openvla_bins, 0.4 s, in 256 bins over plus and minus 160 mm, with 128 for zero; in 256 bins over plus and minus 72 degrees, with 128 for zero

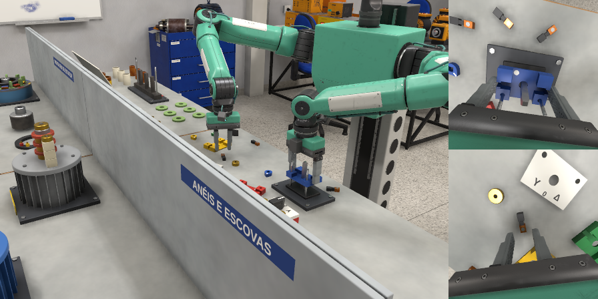R -5 -11 1466, 0 91 41, -99 5 -13, 32. L 231 68 1214, 4 92 39, 53 32 -79, 89. Base. Camera 622, 1 -91 -40

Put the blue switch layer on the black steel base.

128 142 134 128 128 128 75 128 147 136 129 127 131 184 128 128 128
